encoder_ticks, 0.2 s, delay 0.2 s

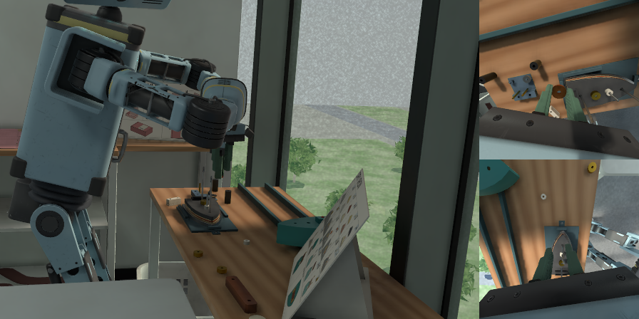R joints 84 39 -77 123 78 -98 -30, 361 -141 988, 0 0 -100, -93 -37 0, 25. L joints 94 27 -101 110 78 -78 -112, 382 81 913, 0 0 -100, -29 -96 0, 26. Torso joints 497. Base. Camera 160 -1873 1394, 14 97 -21, 99 -13 6
3003,2491,1169,3447,2937,930,1705,25,3121,2357,894,3302,2932,1156,776,26,497,0,0,2048

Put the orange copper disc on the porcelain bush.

2974,2645,1188,3425,2930,977,1533,31,3125,2185,896,3240,2945,1142,535,20,497,0,0,2048
